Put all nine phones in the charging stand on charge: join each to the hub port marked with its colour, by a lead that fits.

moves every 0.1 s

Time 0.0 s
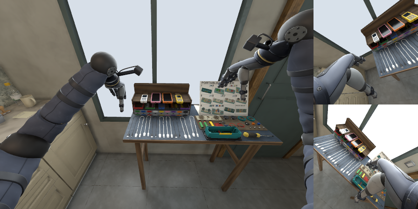C531 R576545346500600500481500598096t515488623i521606624m504606625r487607622l472604602e618560294 L460566357500600500519500402096t515512623i521394624m504394625r487393622l472396602e412564293 E489531

hold
Rm500498500
Ri498500500m500481499r500489501l500498501
Ri496500500m500456485r500458494l502476507
Ri495500500m502446462r502437467l506446496
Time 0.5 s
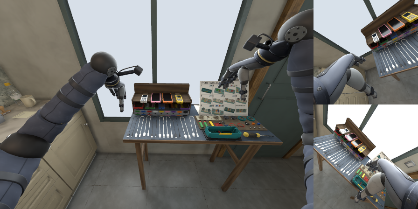C531 R576545346500600500481500598096t515488623i520606624m504592625r487598623l472602604e618560294 L460566357500600500519500402096t515512623i521394624m504394625r487393622l472396602e412564293 E489531

Rm502461457r503452448l507440467
Ri498500500m502485471l505464455
Rm501496488l501491467
Rm500499494l500501486
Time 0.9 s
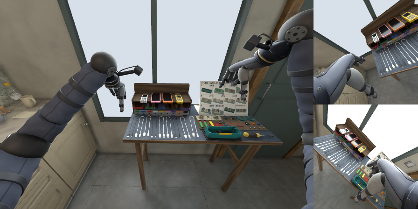C531 R576545346500600500481500598071t515488623i515605624m506544579r490540572l479537569e618560294 L460566357500600500519500402096t515512623i521394624m504394625r487393622l472396602e412564293 E489531

Rt500501500i500499500m500500496r500500495l500501495
R500497500t500509501i500491501l500501497
R500494500t500514501i500488501e500495501
R500494500t500514499i500485495e501494500
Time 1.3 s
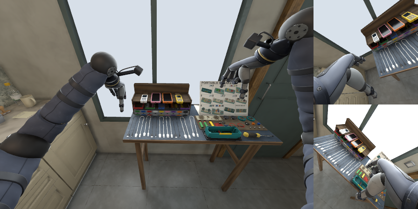C531 R576543346500600500480500598058t515497624i515596625m506544575r490540566l478539560e618559294 L460566357500600500519500402096t515512623i521394624m504394625r487393622l472396602e412564293 E489531

R500497499t500512493i500486488e500497499
Rt500513485i500487484e500499499
Rt501510485i501490489
Rt501511490i501490495
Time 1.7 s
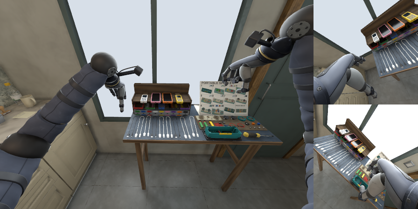C531 R576543346500600500481500598031t516514611i516577609m506544575r490540566l478539560e618559294 L460566357500600500519500402096t515512623i521394624m504394625r487393622l472396602e412564293 E489531

Rt501511496i501490499
Rt501509498i502489499
Rt501509499i501495500
R500498500i501496500 L500498499
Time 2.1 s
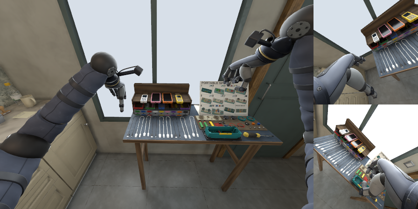C531 R576543346500600500481500598013t517526606i518565608m506544575r490540566l478539560e618559294 L460566357500600500519500402096t515512623i521394624m504394625r487393622l472396602e412564293 E489531

R500493500t500505500i500498500e500493500 L500493500e500494500
R500487500t500499499i501493498m500500499r500501499l501500499e501486499 L500487500e500487500
R500481499t500498500i500499500r500501500l501500500e500481500 L500481499e500481500
R499476499t500502498i500496498e498478502 L500476499e501477500
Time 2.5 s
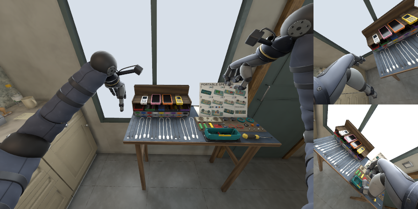C531 R576542346500600500481500598008t517529606i518561607m506544574r490540566l479539559e618558294 L460565357500600500519500402096t515512623i521394624m504394625r487393622l472396602e413563293 E489531

R499474500t501512495i501491495m500500497r500500497l500500498e498476502 L500474500e501476500
R500476500t500501501i499502501m500500501r500499500l500500501e499477501 L499476500e500477500
R500479500r500500501l500500501e500479500 L499479500e500479500
R500479500i499507503m500500502e500479500 L500479500e500479500
